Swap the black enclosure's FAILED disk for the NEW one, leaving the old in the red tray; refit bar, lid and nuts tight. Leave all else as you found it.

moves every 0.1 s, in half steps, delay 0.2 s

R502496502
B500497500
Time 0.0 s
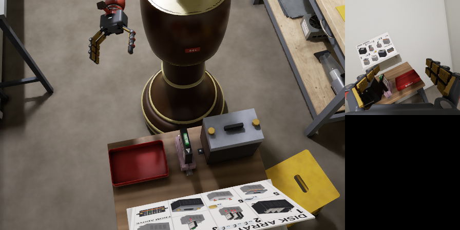C564 R441733419502507400406534501132e421626486

B501488500
B502477500
B502465500
B503456500
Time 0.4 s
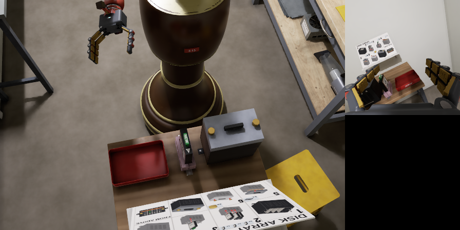C564 R439732419502507400406534501132e419626486

B503450500
B504449500
B503450500
B503454500
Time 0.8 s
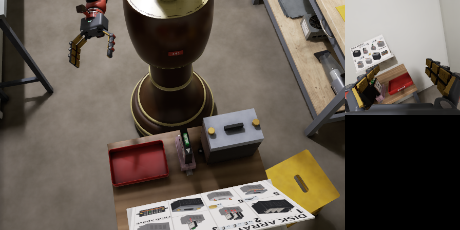C564 R421733415502507400406534501132e403626482

R508496503 B502461500
B502471500
B501483500
hold
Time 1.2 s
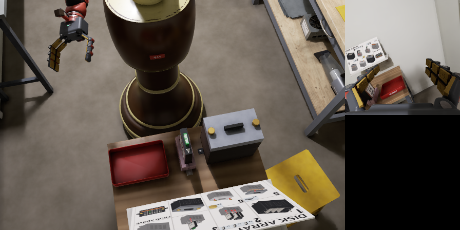C564 R403733411502507400406534501132e383626478

hold
hold
hold
hold
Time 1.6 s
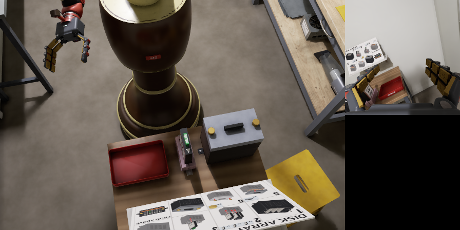C564 R402732410502507400406534501132e381625478

hold
hold
hold
R516496484510490503460
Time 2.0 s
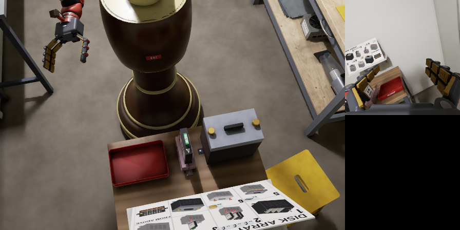C564 R401733410502507400406534501132e381626478

R528494461521480506460
R547492433537466512460
R567492417549456513500
R580492410557452516460
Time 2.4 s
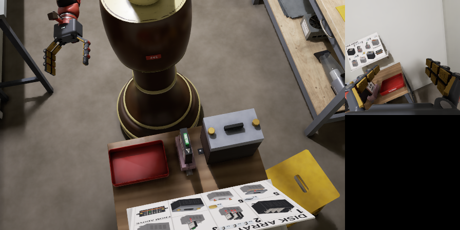C564 R405732405510516402405532495132e384620473

R588492415559452516460
R593494423556456520460
R596494432554460522460
R601496438550466521460
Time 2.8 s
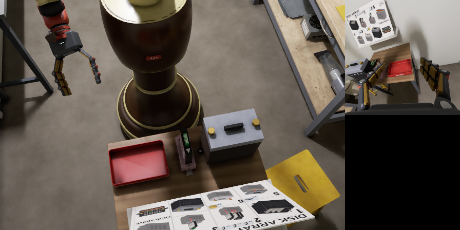C564 R421732387535553423407528476102e408595453

R605496441546470523460
R610500447540474524461
R614500452534476524500
R617504460530478521500
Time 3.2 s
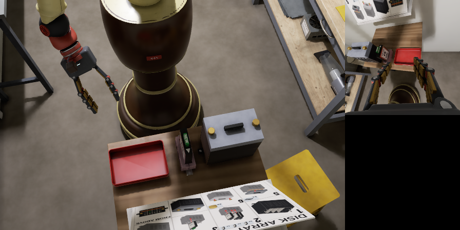C564 R444732373538582458410523463061e440580440

R618504464526480521500
R620506471522484522500
R621504475518486522500
R623506481516486520500
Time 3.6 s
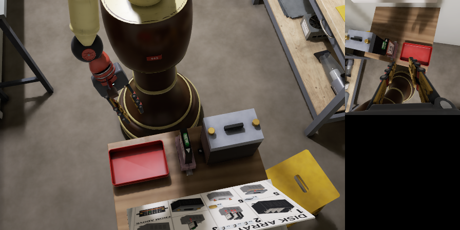C564 R468733364528594479413516454040e458579432

R622506485514486520500
R622508489512486519500
R622508491510488517500
R619510495508488517500
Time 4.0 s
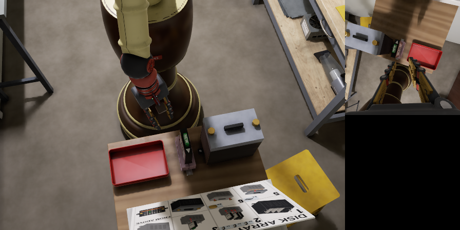C564 R493735361515598491416509447040e476581426

R617510496508490515500
R609508500507490513500
R596508502505492511500
R570504503503494508500
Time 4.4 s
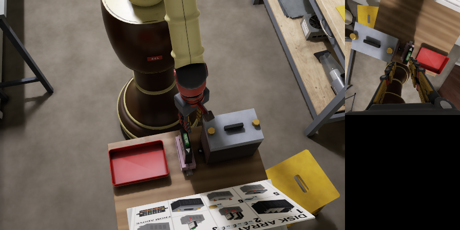C564 R515737359505600498419503441040e488585423

R546502503502496504500
R520498502
hold
hold
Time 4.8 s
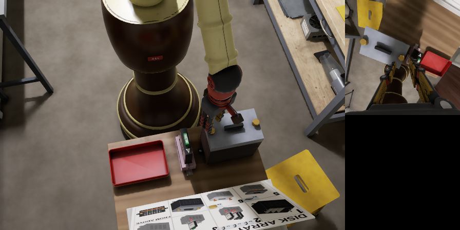C564 R529739360499600500421499438040e499589421

hold
R500498502500500500500
hold
hold
